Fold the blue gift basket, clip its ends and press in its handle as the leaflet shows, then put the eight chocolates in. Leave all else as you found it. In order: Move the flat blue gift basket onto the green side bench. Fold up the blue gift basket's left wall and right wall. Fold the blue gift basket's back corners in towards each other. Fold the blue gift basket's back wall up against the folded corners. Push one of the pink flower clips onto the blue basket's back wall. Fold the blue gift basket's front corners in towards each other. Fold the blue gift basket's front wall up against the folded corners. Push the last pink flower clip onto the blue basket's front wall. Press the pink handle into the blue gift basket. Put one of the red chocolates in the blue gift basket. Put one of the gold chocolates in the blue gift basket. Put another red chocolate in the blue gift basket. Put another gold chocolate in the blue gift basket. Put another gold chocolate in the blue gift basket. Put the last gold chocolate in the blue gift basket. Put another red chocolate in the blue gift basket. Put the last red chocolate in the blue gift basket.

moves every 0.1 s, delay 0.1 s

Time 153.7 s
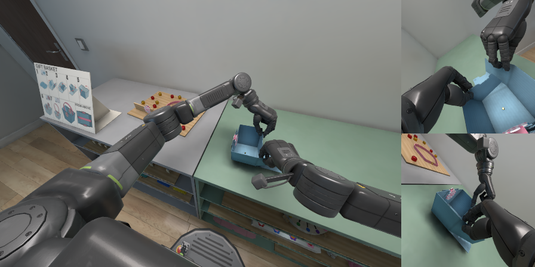C547 R561601318510594534498466594000t517539624i527550625m506550624r490543556l478542551e629571246 L568600347513597481413520545000t515460624i523449626m506451624r490457556l478458551e476571333 E522544

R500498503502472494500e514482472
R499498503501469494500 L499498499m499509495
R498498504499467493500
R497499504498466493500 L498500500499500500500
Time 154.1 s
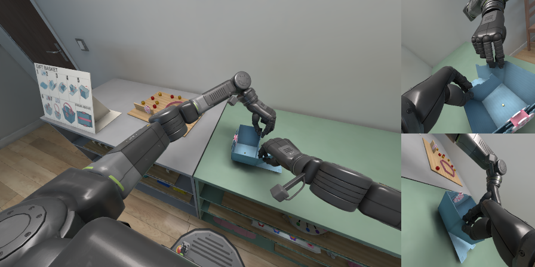C547 R561601319505592538463467587000t517539624i527550625m506550625r490543556l478542551e634565237 L567600347514597479419523554000t515460624i523449626m505451624r490457556l478458551e479570332 E522544

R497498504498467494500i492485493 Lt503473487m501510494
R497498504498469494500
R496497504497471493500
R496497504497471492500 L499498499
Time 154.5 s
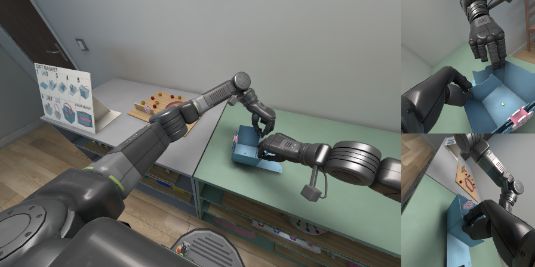C547 R560601321497594535426475562000t517540624i524552625m506550625r490543556l478542551e635554236 L567600347514597478419524554000t515460624i523449626m506451624r490457556l478458551e479570332 E522544

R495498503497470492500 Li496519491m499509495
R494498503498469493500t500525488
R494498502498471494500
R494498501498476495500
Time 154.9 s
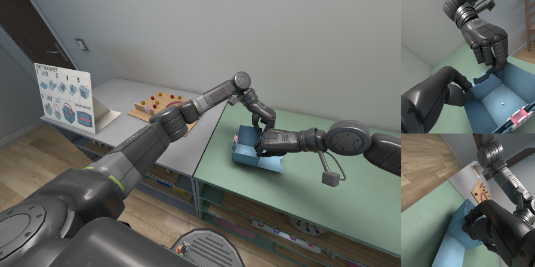C547 R559601323494596529405486528000t517541624i523552626m506550625r490543556l478542551e632551244 L567600347514597478419524554000t515460624i523448626m506450625r490457556l478458551e480570332 E522544

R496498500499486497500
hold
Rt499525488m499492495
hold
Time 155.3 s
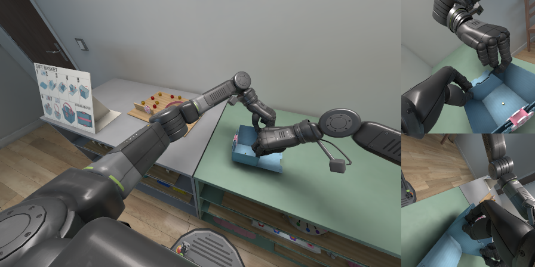C547 R558600323492596525401490507000t517541624i523553626m506549625r490543556l478542551e630553249 L567600347514597478419524554000t515460624i523448626m506450625r490457556l478458551e480570331 E522544

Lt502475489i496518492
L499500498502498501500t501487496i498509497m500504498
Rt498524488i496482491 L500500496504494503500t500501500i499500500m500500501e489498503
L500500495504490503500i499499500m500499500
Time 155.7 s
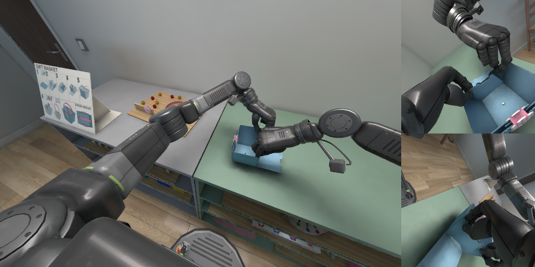C547 R558600323492596525401490507000t517541624i523553626m506549625r490543556l478542551e630553249 L567600347513597479419523553000t515461624i523449626m506450625r490457556l478458551e479570332 E522544

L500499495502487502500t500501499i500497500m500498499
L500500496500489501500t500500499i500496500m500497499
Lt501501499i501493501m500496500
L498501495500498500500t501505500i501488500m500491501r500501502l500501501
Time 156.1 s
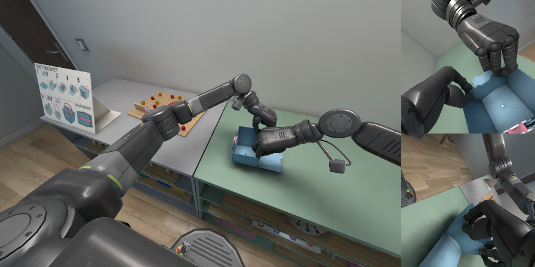C547 R558601323492596525401490507000t517540624i526552625m506549624r490543556l478542551e630553249 L568601346513598485411518541001t514465624i522450626m506449624r490457556l478458551e473571334 E522544

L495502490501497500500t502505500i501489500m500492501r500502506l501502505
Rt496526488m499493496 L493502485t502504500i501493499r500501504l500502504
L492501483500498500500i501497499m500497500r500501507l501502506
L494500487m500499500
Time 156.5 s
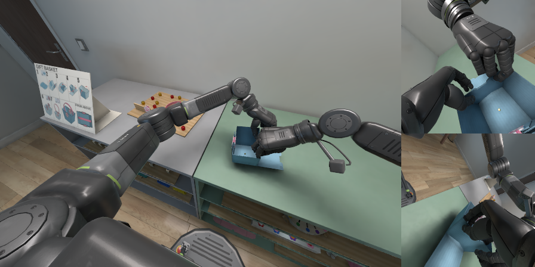C547 R558600323492596525401490507000t517540624i526551625m506549625r490543556l478542551e630553249 L566602342513598486409517538017t515472625i523439626m506440625r490459560l478460554e469573334 E522544

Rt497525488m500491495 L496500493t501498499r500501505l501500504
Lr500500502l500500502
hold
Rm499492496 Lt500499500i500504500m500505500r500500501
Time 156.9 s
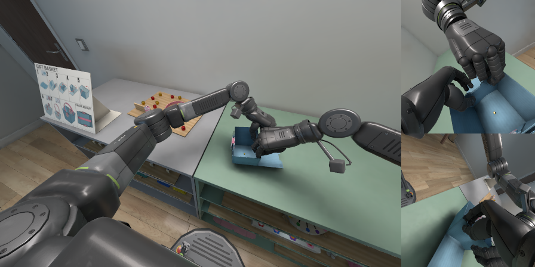C547 R558600323492596526401490507000t516540624i525551625m507550625r490543556l478542551e630553249 L565602339513598486409517537019t515473624i524439625m506439625r490460565l479461559e466574334 E522544

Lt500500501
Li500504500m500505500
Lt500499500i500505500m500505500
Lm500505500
